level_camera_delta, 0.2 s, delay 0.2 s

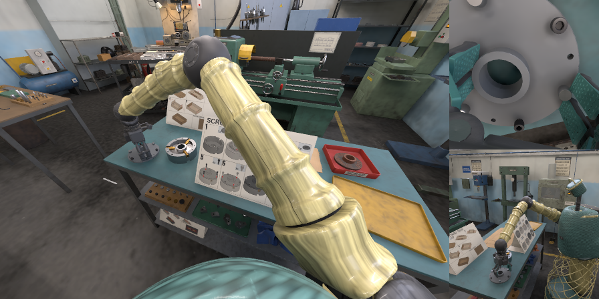R -426 523 597, 0 100 -2, 57 -1 -82, 99. Base. Head -20 40. Camera 555, 0 64 76, 100 0 0

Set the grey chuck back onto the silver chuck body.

R500480499501500501491 B500500500
